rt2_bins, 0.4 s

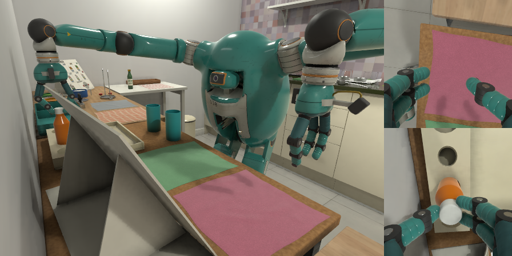R 664 -315 957, -1 0 -100, -95 30 1, 18, tips 0 -17 145, 12 18 146, -12 19 146. L 469 395 939, 0 -1 -100, 98 -20 0, 45, tips 0 31 145, 12 -30 147, -12 -30 147. Base. Camera 947 482 1138, -74 -60 -32, -63 78 1

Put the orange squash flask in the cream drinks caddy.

0 127 129 141 128 128 129 203 128 117 131 128 138 130 128 139 130 128 128 128 128 128 128 164 128 128 128 128 128 128 128 128 128 128 128 128
